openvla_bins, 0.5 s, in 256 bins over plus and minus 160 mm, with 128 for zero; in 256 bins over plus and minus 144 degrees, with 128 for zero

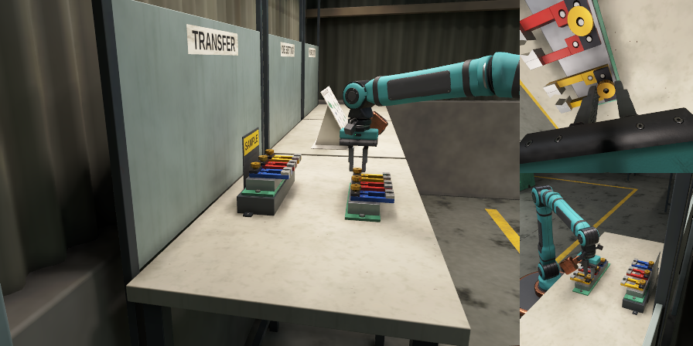R 304 -17 1294, 2 97 26, -95 -7 32, 27. Base. Camera 406, -2 -96 -26

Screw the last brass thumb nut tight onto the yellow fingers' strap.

128 129 128 129 152 135 0 128 128 128
